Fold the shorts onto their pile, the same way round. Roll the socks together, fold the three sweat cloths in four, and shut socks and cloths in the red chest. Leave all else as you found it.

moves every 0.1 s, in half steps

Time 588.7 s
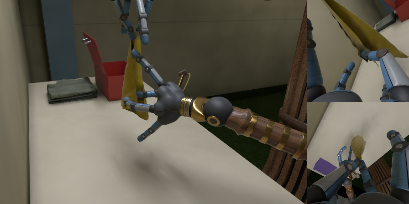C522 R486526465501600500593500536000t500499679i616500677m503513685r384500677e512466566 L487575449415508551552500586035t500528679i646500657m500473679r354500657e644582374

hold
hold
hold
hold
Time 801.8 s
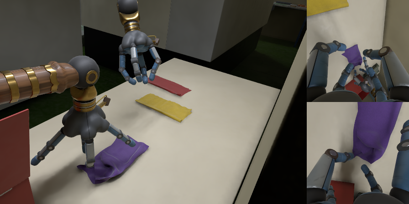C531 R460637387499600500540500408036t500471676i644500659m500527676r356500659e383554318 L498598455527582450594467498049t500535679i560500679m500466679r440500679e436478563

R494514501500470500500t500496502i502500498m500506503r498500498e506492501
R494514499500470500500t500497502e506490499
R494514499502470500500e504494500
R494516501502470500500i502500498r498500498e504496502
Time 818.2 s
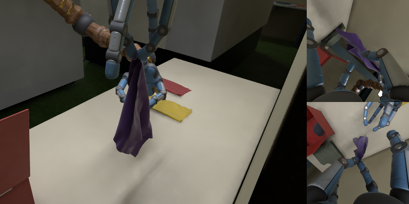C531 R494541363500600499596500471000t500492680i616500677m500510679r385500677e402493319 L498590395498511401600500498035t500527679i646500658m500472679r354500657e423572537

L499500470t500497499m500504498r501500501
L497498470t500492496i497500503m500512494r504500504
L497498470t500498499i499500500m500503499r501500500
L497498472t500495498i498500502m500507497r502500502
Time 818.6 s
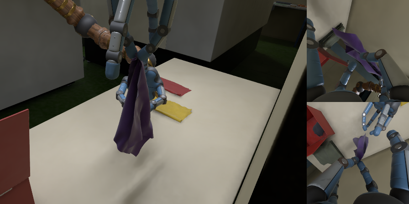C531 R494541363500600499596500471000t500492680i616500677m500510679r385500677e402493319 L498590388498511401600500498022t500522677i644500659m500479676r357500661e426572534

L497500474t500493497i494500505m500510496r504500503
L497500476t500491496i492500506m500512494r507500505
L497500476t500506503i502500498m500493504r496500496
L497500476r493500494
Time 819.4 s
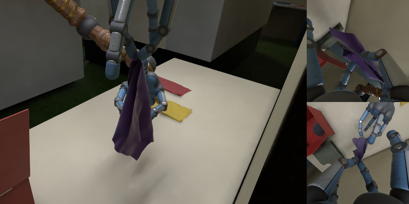C531 R494541363500600499596500471000t500492680i616500677m500510679r385500677e402493319 L498591381498511401600500498029t500525679i645500658m500476679r354500658e430573529

hold
hold
hold
hold
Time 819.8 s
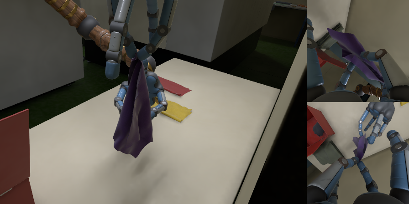C531 R494541363500600499596500471000t500492680i616500677m500510679r385500677e402493319 L498591381498511401600500498029t500525679i645500658m500476679r354500658e430573529

hold
hold
Lt500496500m500504500
Lm500505500
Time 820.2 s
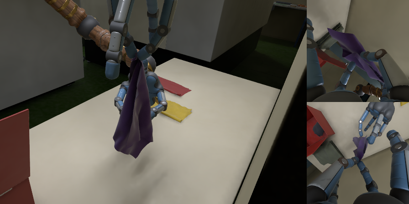C531 R494541363500600499596500471000t500492680i616500677m500510679r385500677e402493319 L498591381498511401600500498026t500523679i645500658m500477679r354500658e430573529

Lt500495500
Lt500495500m500505500
Lt500496500m500505500
Lt500495500m500505500
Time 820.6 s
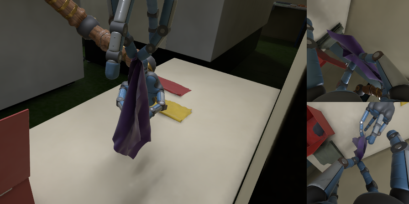C531 R494541363500600499596500471000t500492680i616500677m500510679r385500677e402493319 L498591381498511401600500498015t500517679i645500658m500482679r354500658e430573529

Lt500495500m500505500
Lt500495500m500505500
Lt500495500m500506500
Lt500495500m500506500
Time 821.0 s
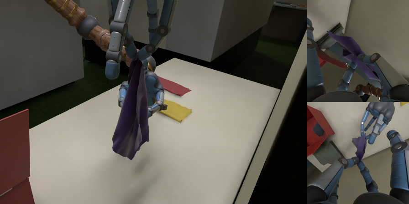C531 R494541363500600499596500471000t500492680i616500677m500510679r385500677e402493319 L498591381498511401600500498003t500511679i645500658m500488679r354500658e430573529

Lt500495500m500506499
Lt500495500m500507501
Lt500494500m500508501
Lt500492500m500509499
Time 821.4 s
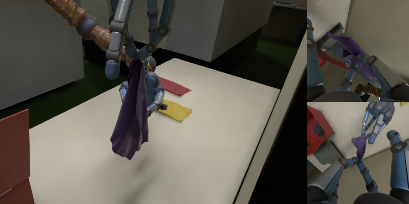C531 R494541363500600499596500471000t500492680i616500677m500510679r385500677e402493319 L498591381498511401600500498000t500509681i645500658m500490683r354500658e430573529

Lt500489496i499500501m500515493r501500501
Lt500482488i493500506m500529484r506500505
Lt500475481m500542473r507500506
Lt500474481i492500506m500542473r508500506
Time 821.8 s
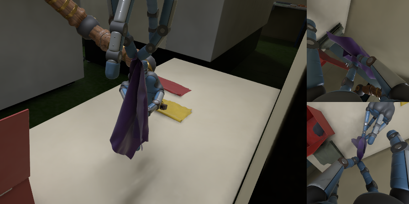C531 R494541363500600499596500471000t500492680i616500677m500510679r385500677e402493319 L498590381498511401600500498000t500510682i640500663m500493683r359500662e430573529

Li492500506r508500506
Li492500506r508500506
Li492500505r508500505
Li492500505r508500505
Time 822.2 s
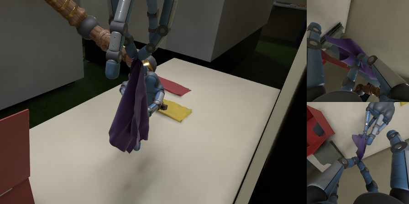C531 R494541363500600499596500471000t500492680i616500677m500510679r385500677e402493319 L498591381497511401600500497000t500512683i630500670m499496681r369500669e430573529

Li492500505r508500505
L496498500i492500505r508500505
Li492500505r509500505
Li494500503
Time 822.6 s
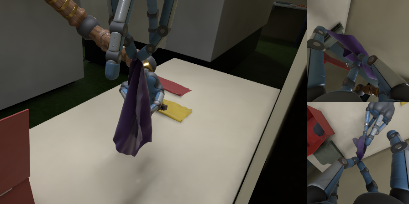C531 R494541363500600499596500471000t500492680i616500677m500510679r385500677e402493319 L498591381498511401600500498000t500513683i621500675m498497681r379500675e430573529

Li497500501r505500502
Lr504500502
Li498500501r504500501
Li497500501m503535476
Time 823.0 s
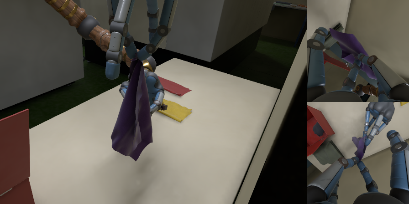C531 R494541363500600499596500471000t500492680i616500677m500510679r385500677e402493319 L498591381498511401600500498000t500513683i618500676m497498680r384500677e430573529

hold
Lt500468480
hold
hold
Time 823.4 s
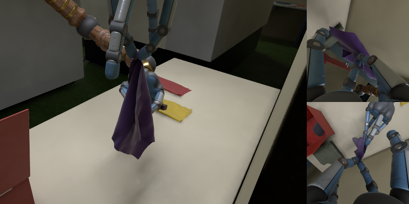C531 R494541363500600499596500471000t500492680i616500677m500510679r385500677e402493319 L498591381498511401600500498000t500513683i616500677m496499680r385500677e430573529

hold
hold
hold
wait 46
L498498500500502498500
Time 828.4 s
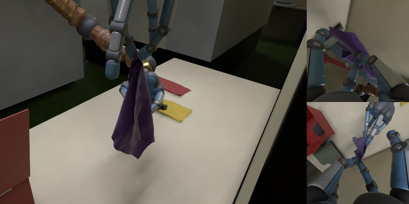C531 R494541363500600499596500471000t500492680i616500677m500510679r385500677e402493319 L498591381498511401600500498000t500513683i616500677m496499680r385500677e430573529

R494502501500510500500 L499496510503504492500
R490508503500520500500 L500496518504506485500
R491510505500524500500 L501494522506506483500
R491508505502526500500 L503494522508506483500
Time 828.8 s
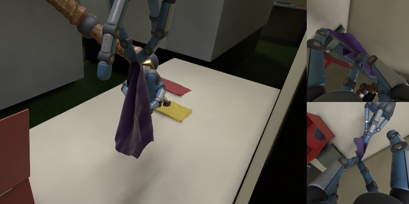C531 R494543364500600499591500459000t500492680i616500677m500510679r385500677e402495318 L499590384495514401599492494000t500513683i616500677m496499680r385500677e431571531

R491508505502526500500 L503494524508508483500
R491510505500524500500 L503496524508508483500
R489516507500518500500e500508502 L505494530512512484500
R489520509500514498500 L506494536516516486500
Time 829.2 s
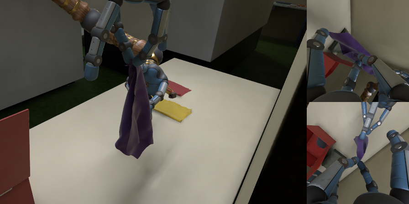C531 R492545365499600500583500444000t500492680i616500677m500510679r385500677e402497318 L500590390491522403597480486000t500513683i616500677m496499679r385500677e434565534

R489520509500512500500 L508494537520516486500
R489520511500512500500 L506494536523518487500
R491520511500512500500 L508492535523518487500
R489520509500510500500 L508492535520516486500
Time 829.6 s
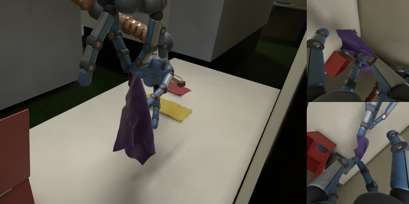C531 R491550368500600500577500436000t500492680i616500677m500510679r385500677e402501317 L502590399482538409592474470000t500513683i616500677m494500679r385500677e443551538

R487518512500508500500 L504492532519516488500
R485516512 L499488528519514490500
R485518514502502500500 L499488526519512490500
R483518512 L499488526519512490500
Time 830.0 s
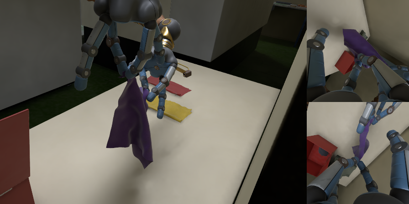C531 R489555371500600500574500433000t500492680i616500677m500510679r385500677e401504317 L503588406477552418586471457000t500512683i616500677m493500679r385500677e448539540

R485518512500502500500 L499488526519512490500
R485518512e500510504 L499488526519512490500
R485518514500502500500e500510504 L499490526519512490500
R484518514e500512504 L499488524519512490500
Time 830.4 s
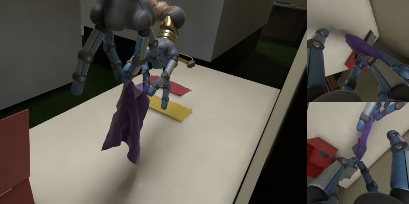C531 R486559374500600500573500432000t500492680i616500677m500510679r385500677e400507316 L503587412475565429579472446000t500512683i616500677m493500679r385500677e453527541

R480518516500502500500e500514504 L493486525521512490500
R476518519e498516502 L489486527523510489500
R475520523e498516502 L489486527523508489500
R475520523 L489484525523508489500
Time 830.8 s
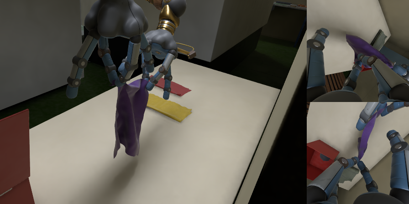C531 R482564378500600500573500431000t500492680i616500677m500510679r385500677e400510316 L502585419475578442573475436000t500512683i616500677m493501679r385500677e456514542

R475522523 L487484526523510489500
R475520523 L487484526523510489500
R475520523 L489486523523510489500
R473520523 L487484524523508489500
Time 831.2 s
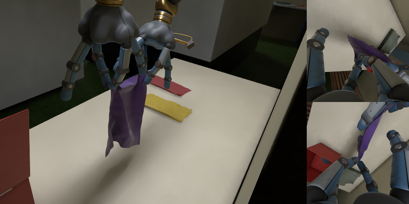C531 R477569383500600500573500431000t500492680i616500677m500510679r385500677e399514316 L500583425479588458566481428000t500512683i616500677m493501679r385500677e459501541

R463518528 L471482530525508487500e507446493
R454514534 L460480535526506485500
R450512538 L454478536526504485500
R448514538 L454478536525506487500
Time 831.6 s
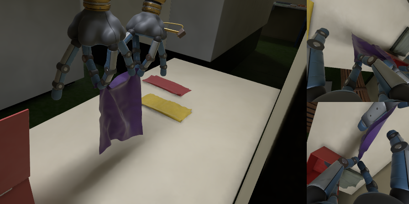C531 R468573391500600500573500431000t500492680i616500677m500510679r385500677e398519316 L493579433488596476562489422000t500512683i616500677m493501679r385500677e458486542

R450512536e500512502 L456478533525506487500
R454512534 L459480531525504487500
R472506519 L474486517515502492500
L489494505
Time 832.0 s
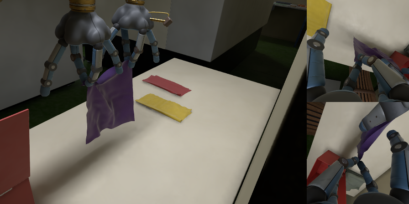C531 R460575397500600499573500431000t500492680i616500677m500510679r385500677e397521316 L486575440496600492559496419000t500512683i616500677m493501679r385500677e457474540

R498500500
hold
hold
hold
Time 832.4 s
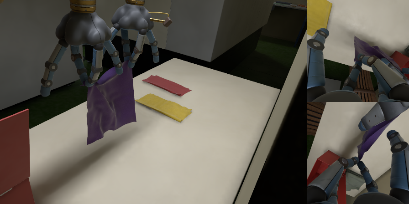C531 R460576398500600500573500431000t500492680i616500677m500510679r385500677e397521316 L486576440495600492559496419000t500512683i616500677m493501679r385500677e457474540

hold
R496496498 L496496498
L496496498
R496498500
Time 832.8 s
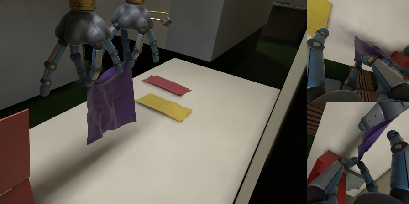C531 R460575397500600500573500431000t500492680i616500677m500510679r385500677e397521316 L486575440495600492559496419000t500512683i616500677m493501679r385500677e457474540

hold
hold
hold
hold
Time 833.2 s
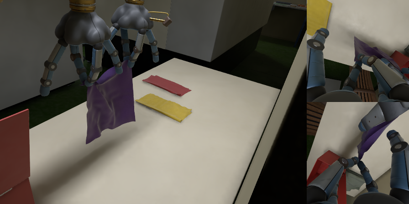C531 R460575398500600500573500431000t500492680i616500677m500510679r385500677e397521316 L486575440495600492559496419000t500512683i616500677m493501679r385500677e457474540

hold
hold
hold
hold
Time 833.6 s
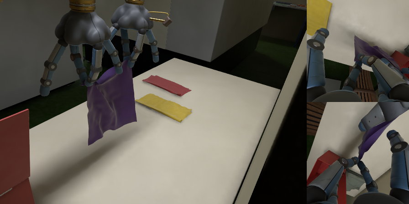C531 R460575398500600500573500431000t500492680i616500677m500510679r385500677e397521316 L486575440495600492559496419000t500512683i616500677m493501679r385500677e457474540

hold
hold
hold
hold
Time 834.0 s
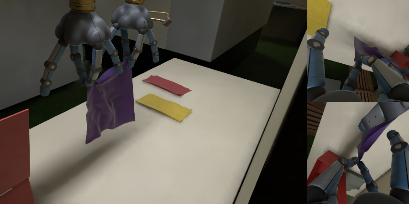C531 R460575398500600500573500431000t500492680i616500677m500510679r385500677e397521316 L486575440495600492559496419000t500512683i616500677m493501679r385500677e457474540

hold
hold
hold
R485502506 L485502508502500500500
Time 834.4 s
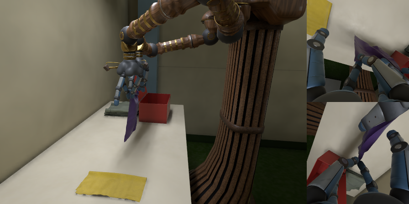C516 R476558528500600500404500529000t500492680i616500677m500510679r385500677e495504629 L471558479501600509412496546000t500512683i616500677m493501679r385500677e541457402

R532506501 L532506494
R539506499e499492504 L536506494497502501500
R537506498e494472504 L536504494
R534506500e496480501 L536506494497500501500
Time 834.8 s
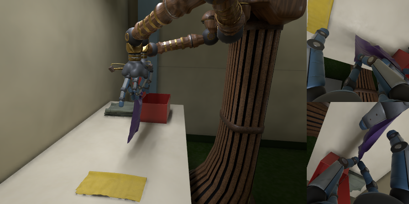C516 R483560528500600501404500529000t500492680i616500677m500510679r385500677e495502630 L478560477500600507412497547000t500512683i616500677m493501679r385500677e546456400

R534506500 L536508494
R536506500 L534506493498500499500
R534508500 L532506494496500499500
R516510502 L515510499
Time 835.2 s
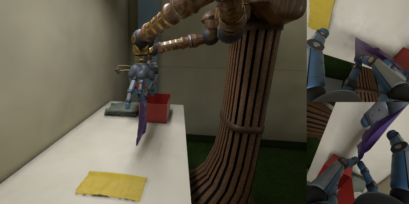C516 R490562527500600500404500529000t500492680i616500677m500510679r385500677e495503630 L485562475501600506412498547000t500512683i616500677m493501679r385500677e550455398

R499514502 L499512502
R490514503 L490514503
R490514503 L490516503
R490514503 L492514504
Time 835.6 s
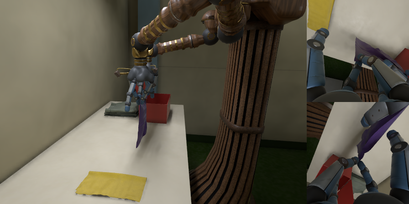C516 R488565527500600501404500529000t500492680i616500677m500510679r385500677e496505631 L484565475501600505412498547000t500512683i616500677m493501679r385500677e548457399

R490514503 L490512503
R483512505e500500500 L482510502
R475512504e499496502 L475510504
R471512504 L473512505
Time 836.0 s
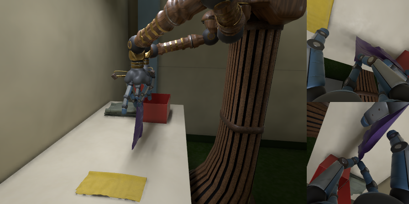C516 R484568528500600500404500529000t500492680i616500677m500510679r385500677e496505631 L480568476501600505412498547000t500512683i616500677m493501679r385500677e544460400

R473512505 L471512504
R473512505 L471512504
R473510505 L473510505
R473510505 L473510505
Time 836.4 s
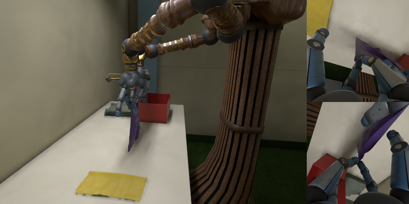C516 R477572528501600501404501529000t500492680i616500677m500510679r385500677e496506631 L473571476501600505412499547000t500512683i616500677m493501679r385500677e539463402

R471512504 L473512505
R470520506 L470520506
R468528506e500504494 L466528505
R466532505 L466530505
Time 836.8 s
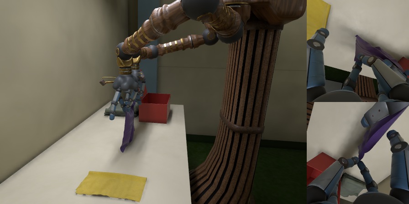C516 R470576529501600501404501529000t500492680i616500677m500510679r385500677e496507630 L465576477501600505412499547000t500512683i616500677m493501679r385500677e533467405

R464530504 L468530506
R466530505 L468530506
R468530506 L466530505
R468532506e507522488 L466530505
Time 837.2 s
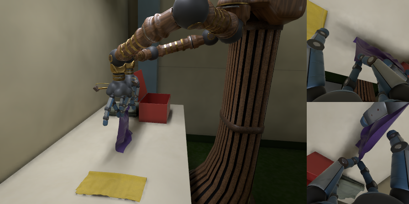C516 R462584530501600501404501529000t500492680i616500677m500510679r385500677e497510628 L457584478501600505412499547000t500512683i616500677m493501679r385500677e527473408

R466532505e506522483 L466530505
R466532505 L466530505
R468530506 L466530505
R468530507 L466530505
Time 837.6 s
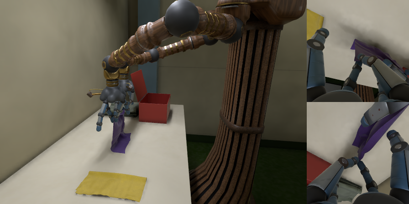C516 R454591530501600501404501529000t500492680i616500677m500510679r385500677e498514625 L449591478501600505412499547000t500512683i616500677m493501679r385500677e522479413

R466530507 L466530507
R466530505 L466530505
R466530505 L466532505
R466530505 L466530505
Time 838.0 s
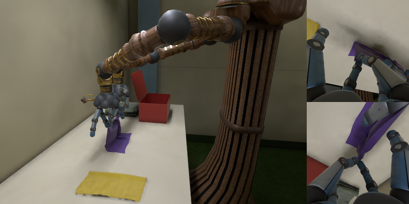C516 R445599531501600501404501529000t500492680i616500677m500510679r385500677e498516620 L441599479501600505412499547000t500512683i616500677m493501679r385500677e516485418

R471528504 L470526506
R483516505 L484516503
hold
L502496501
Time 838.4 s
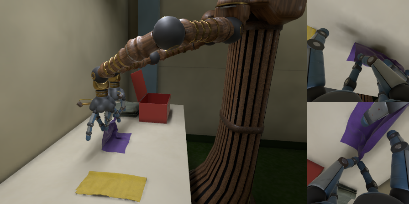C516 R441603531501600500404501529000t500492680i616500677m500510679r385500677e499517618 L436603479501600505412499547000t500512683i616500677m493501679r385500677e514488421

R504496501499500502500
hold
L501498503
hold
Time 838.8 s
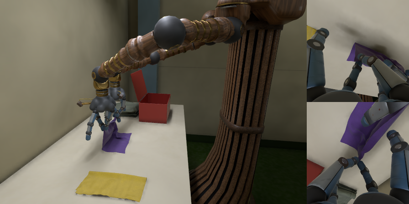C516 R441603531500600500404500529000t500492680i616500677m500510679r385500677e499517618 L436603479501600505412498547000t500512683i616500677m493501679r385500677e514488421

hold
hold
hold
R515486501e496488501 L516482502
R528472499e496488511 L530466500497500501500
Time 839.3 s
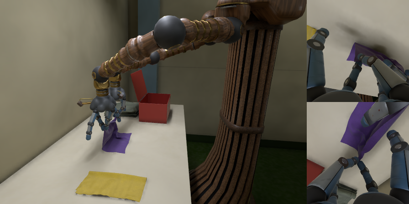C516 R442602531500600500404500529000t500492680i616500677m500510679r385500677e498516619 L438602479501600505412498547000t500512683i616500677m493501679r385500677e514487420

R534464500e498492512 L535460498
R536468500e498494510 L534460500498500499500
R534468500 L532462499496500499500
R534470500 L534464500
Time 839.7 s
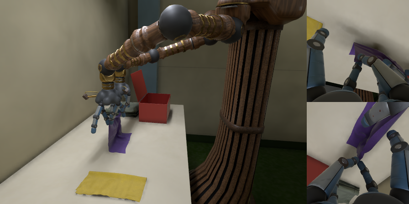C516 R449595531500600500404499529000t500492680i616500677m500510679r385500677e498514623 L445593479500600503412499547000t500512683i616500677m493501679r385500677e518480416

R532468499 L532464499498500499500
R532468499 L532462499498500499500
R532468499 L534462500496500499500
R534468500 L536462500
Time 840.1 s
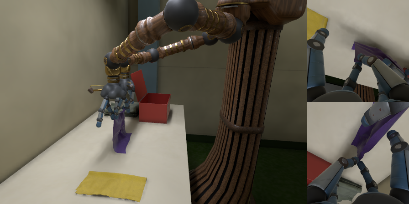C516 R456588530500600500404500529000t500492680i616500677m500510679r385500677e498513626 L452585478500600501412500547000t500512682i616500677m493501679r385500677e522473412

R540470500e497490503 L539466499498500499500
R546474497e498490506 L544470497m507531478
R546476497 L547472498
R547478498 L547472498
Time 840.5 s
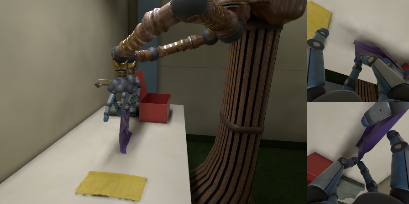C516 R465582529499600500404499529000t500492680i616500677m500510679r385500677e497512629 L460579477500600500412500547000t500512683i616500677m493501678r385500677e528466409

R547478498 L547472498
R546476497 L547472498
R546476497e498494499 L547472500
R547476498e497492501 L546472497
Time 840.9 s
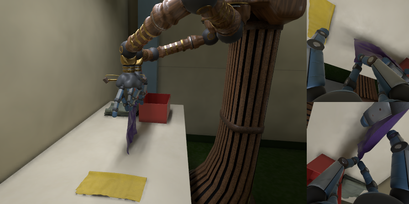C516 R475577528500600500404500529000t500492680i616500677m500510679r385500677e497511630 L471573476500600500412500547000t500512683i616500677m493501678r385500677e535461405

R547476498 L546472497
R547478498 L547476498
R547486498 L547484498
R547496498 L547494498
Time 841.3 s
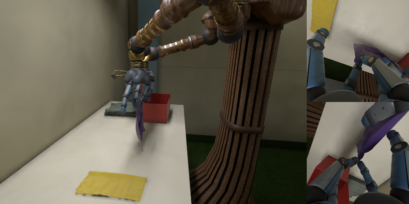C516 R485573528500600500404500529000t500492680i616500677m500510679r385500677e497511631 L481568476500600500412500547000t500512683i616500677m493501678r385500677e542456402

R547500498e500504494 L549498499
R550500497 L549498499
R550498497 L548498496
R550498497 L550498497
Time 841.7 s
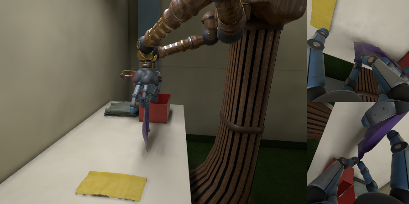C516 R496573527500600500404500529000t500492680i616500677m500510679r385500677e498513630 L491568475500600500412500547000t500512683i616500677m493501678r385500677e548455399

R549498499 L550498497
R549498499e501504492 L549498499
R547498498e500502489 L549500499
R543500498e502506490 L545500499
